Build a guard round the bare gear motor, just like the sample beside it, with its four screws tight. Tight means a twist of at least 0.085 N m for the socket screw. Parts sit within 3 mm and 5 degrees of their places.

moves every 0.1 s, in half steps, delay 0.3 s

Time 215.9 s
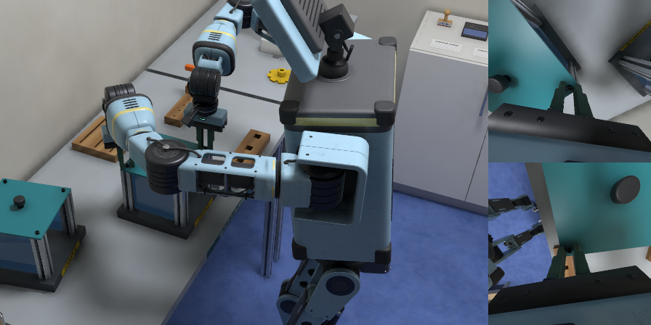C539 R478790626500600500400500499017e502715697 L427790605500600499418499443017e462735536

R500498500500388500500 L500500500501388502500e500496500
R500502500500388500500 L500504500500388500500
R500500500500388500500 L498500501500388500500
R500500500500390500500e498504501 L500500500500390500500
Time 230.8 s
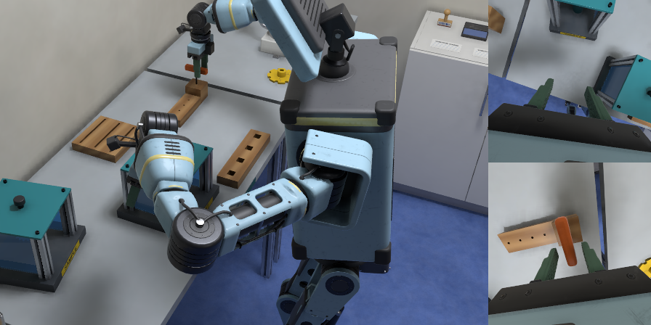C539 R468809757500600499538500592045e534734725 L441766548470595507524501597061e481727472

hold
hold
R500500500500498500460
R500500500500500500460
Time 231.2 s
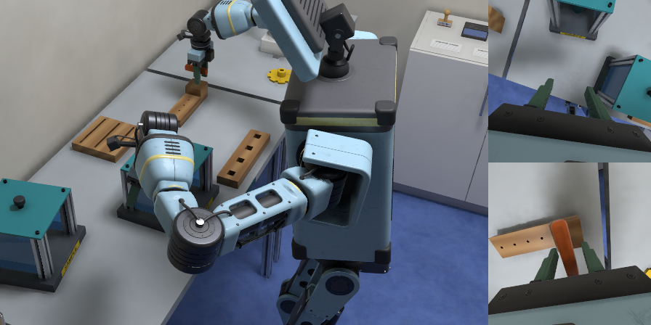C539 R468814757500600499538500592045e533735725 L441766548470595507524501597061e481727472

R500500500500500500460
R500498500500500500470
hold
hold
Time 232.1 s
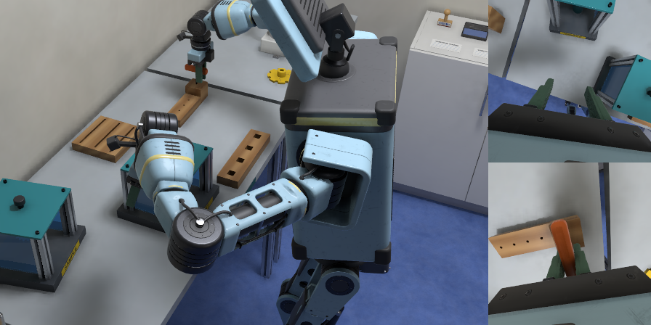C539 R468814757500600499538500593017e533735725 L441766548470595507524501597061e481727472

R499422498e516462506 L500500500
R500408493500498500500e519460506
R500408483500494500500e521460505
R504428460499484498500
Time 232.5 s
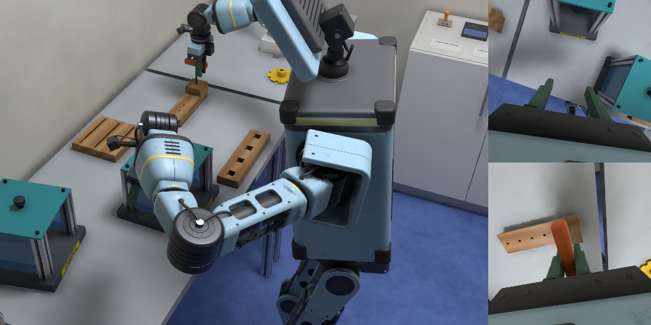C539 R468801757500600500538500593017e536730726 L441766548470595507524501597061e481727472

R507448437499476498500
R507462417500468500500
R508472401500462500500
R508478394499460498500
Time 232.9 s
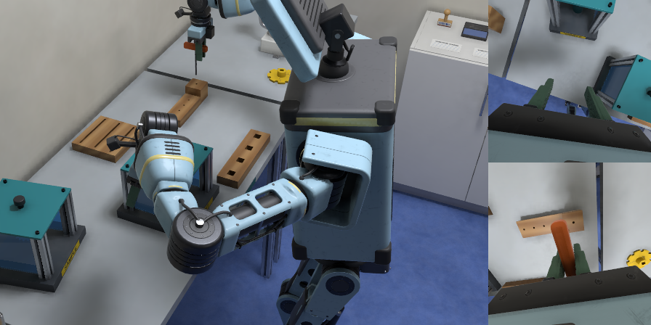C539 R468787749500600500527500596017e542723728 L441766548470595507524501597061e481727472

R507480392499460498500e511490502
R507480392499460498500e504486499
R508480394497460500500e498486497
R508478394497460500500e492486496
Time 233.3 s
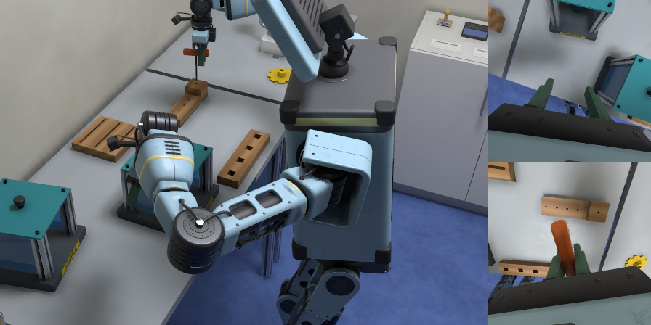C539 R471782727500600501499499600017e547721729 L441766548470595507524501597061e481727472

R509480391499460498500e483484493
R509484391499460498500e473484490
R507476392498460501500e475480488
R508478394498460501500e463478482
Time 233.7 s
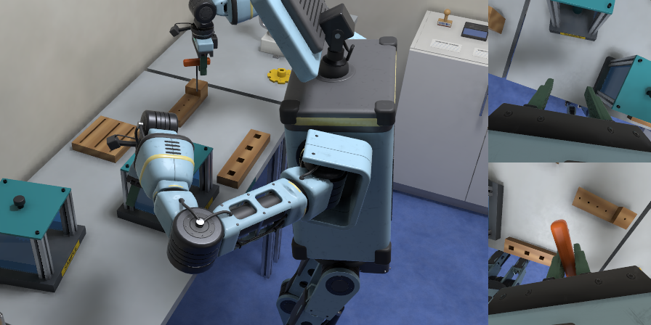C539 R473778704501600501469500595017e545718728 L441766548470595507524501597061e481727472

R508480394499460498500e456478480
R508478394499460498500e453474475
R508480394499460498500e449470470
R508478394498460501500
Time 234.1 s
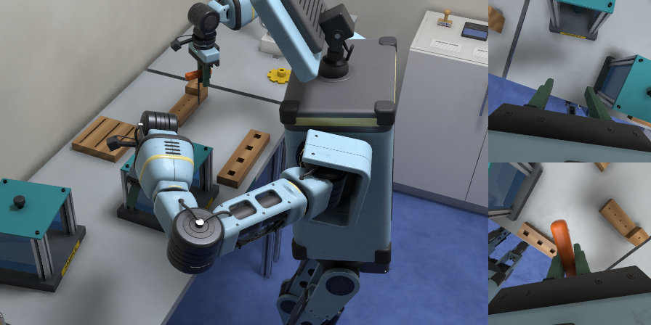C539 R475773681500600501442500582017e538714725 L441766548470595507524501597061e481727472

R510480393498460501500
R508478394498462501500
R508480394499462498500e438472446
R506484398499462498500e438472441
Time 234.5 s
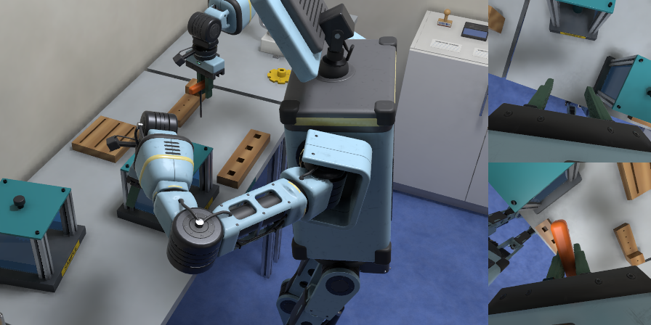C539 R477768659500600501421500561017e526708717 L441766548470595507524501597061e481727472

R506490405500464500500e444478442
R506504425498472501500e457490452
R506518447498480501500
R503524473499490498500
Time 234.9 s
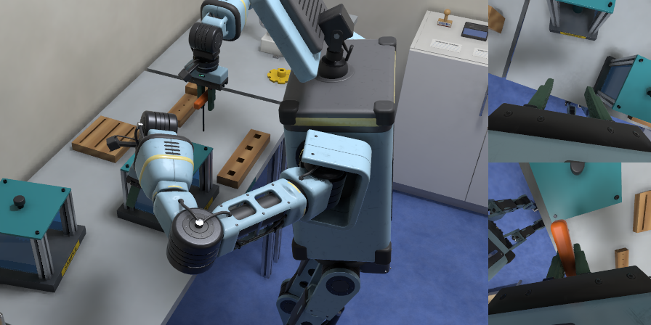C539 R479765635500600501406500534017e513702704 L441766548470595507524501597061e481727472

R501522492499496498500
R498512501
hold
hold
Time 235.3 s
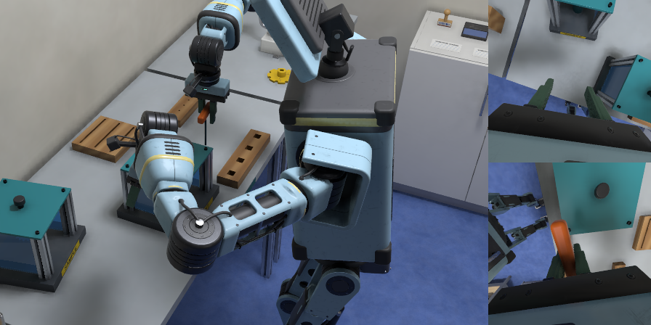C539 R480769629501600501404501527017e508703699 L441766548470595507524501597061e481727472

hold
R501502502
R501502504
R502504506
R502506506
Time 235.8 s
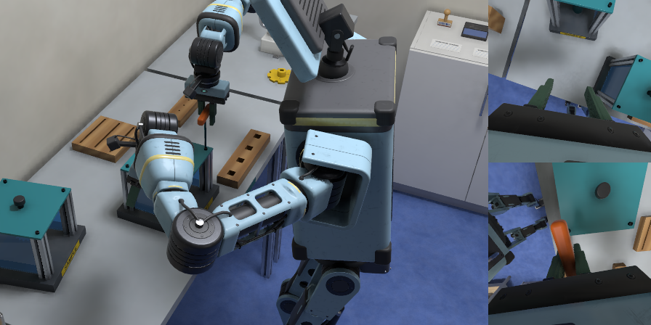C539 R480770630501600500404501527017e508704700 L441766548470595507524501597061e481727472

R501506504
R500504503
R501504502
hold
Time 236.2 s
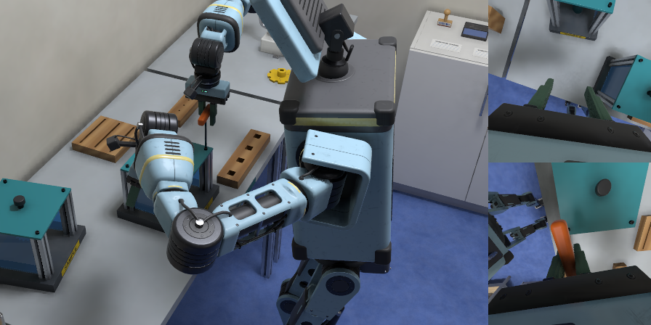C539 R480771631501600500404501527017e509704701 L441766548470595507524501597061e481727472

R500502500
hold
hold
hold
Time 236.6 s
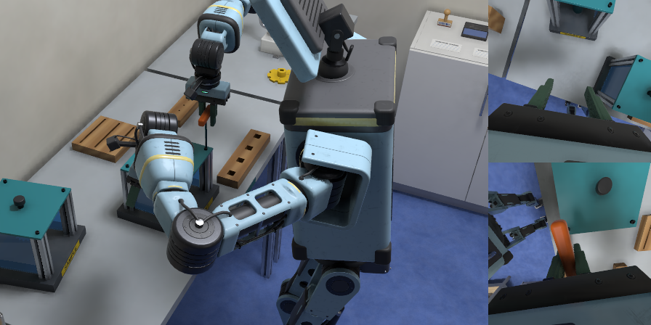C539 R480772631501600500404501527017e509705701 L441766548470595507524501597061e481727472

R502500499500504500500
R502500499500512500500
R503500498500522500500
R504502499500530500500
R506502498500536500500
R506500498500538500500
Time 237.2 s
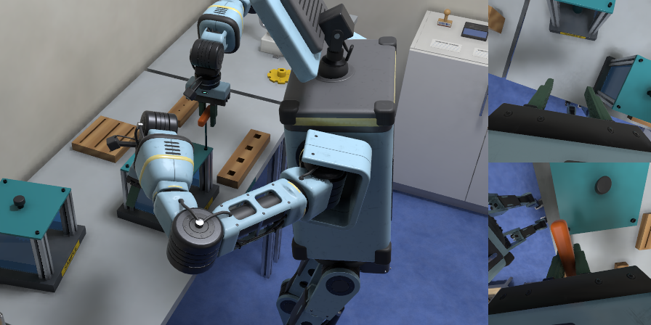C539 R480772631501600500406501533017e509704701 L441766548470595507524501597061e481727472

R505500497500538500500
R505500497500538500500
R505500497502538499500
R505500497500538497500
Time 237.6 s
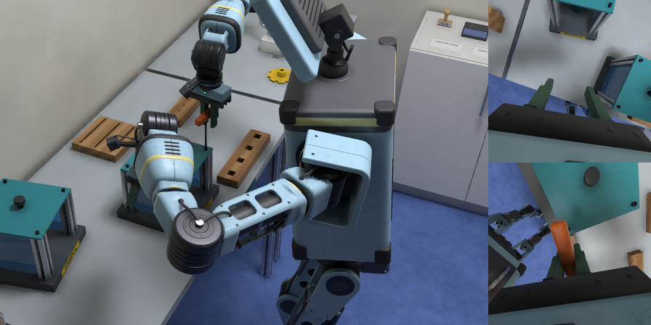C539 R481772630500600500418500557017e509703701 L441766548470595507524501597061e481727472

R505502497499538498500
R505502497500540500500
R504500495500538500500
R504500495502538499500
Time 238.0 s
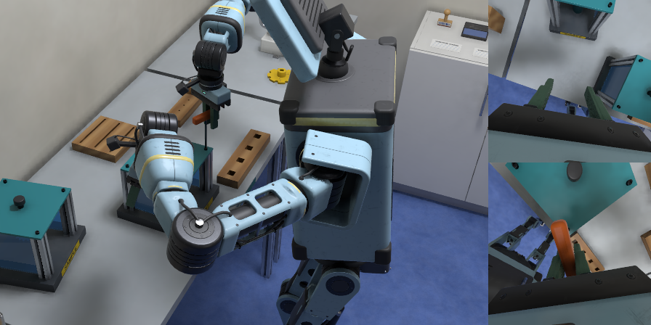C539 R482772629501600500437501578017e509702700 L441766548470595507524501597061e481727472

R504502495502538499500
R504502495500538500500
R504502495499538498500
R504500495499538498500
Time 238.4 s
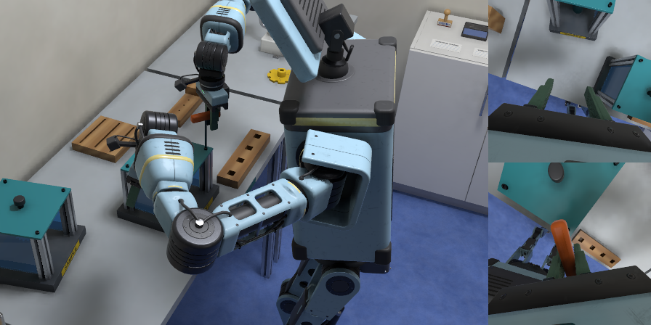C539 R483772628500600500463500593017e509701699 L441766548470595507524501597061e481727472

R503500493500538497500
R501502494500538497500
R501502494499538498500
R501500494500538500500
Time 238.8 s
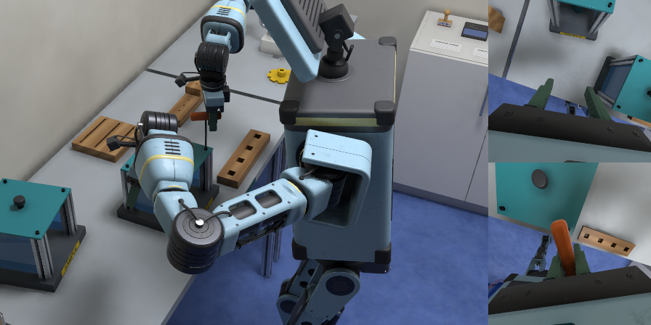C539 R483772627500600499490501600017e509700698 L441766548470595507524501597061e481727472

R501500494502538499500
R501500494500538497500
R499502496499538498500
R499500496499538498500
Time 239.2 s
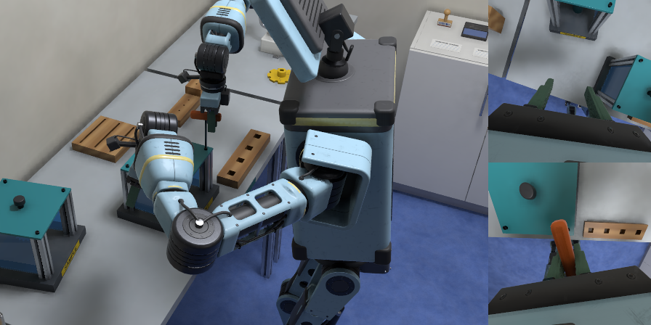C539 R483772626500600500519500598017e508698696 L441766548470595507524501597061e481727472

R499500496499538498500
R498502494500538500500
R498502494502538499500
R498500494500538497500
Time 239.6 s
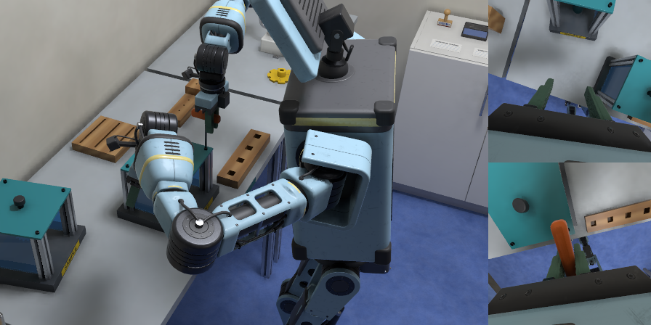C539 R483772625500600499546501589017e508697695 L441766548470595507524501597061e481727472

R498500497499540498500
R498500497499538498500
R498500497500538500500
R497502495500538500500
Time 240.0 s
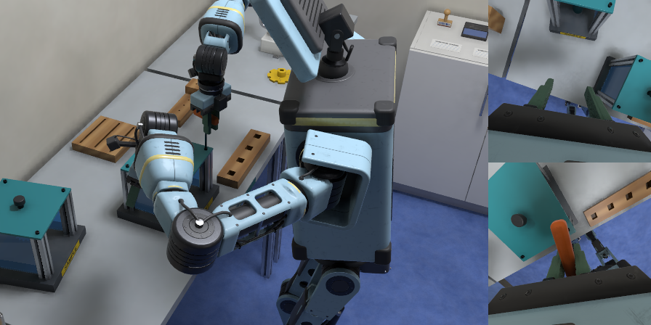C539 R482772623500600500570500572017e508695693 L441766548470595507524501597061e481727472

R495502496499538498500
R496500498499538498500
R496500498499538498500
R496500498500538500500
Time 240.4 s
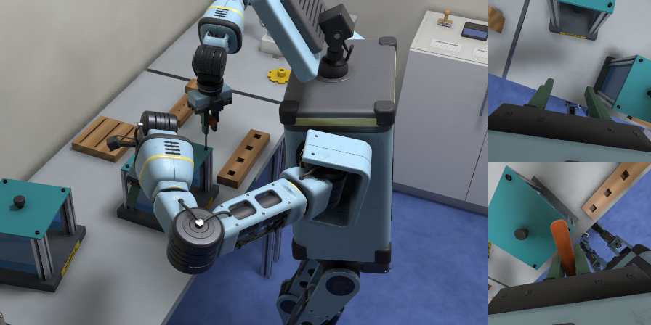C539 R481772623499600499589501546017e507694691 L441766548470595507524501597061e481727472

R496500498502534499500
R497500500502526499500
R497500500499516498500
R500500500499508498500
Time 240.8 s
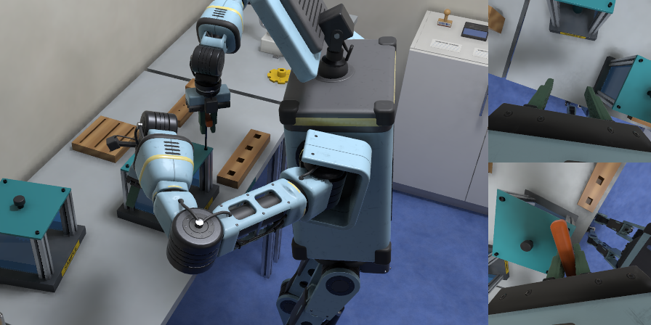C539 R480772622499600499598501522017e507692690 L441766548470595507524501597061e481727472

hold
hold
R500498500500500500500
R500496500
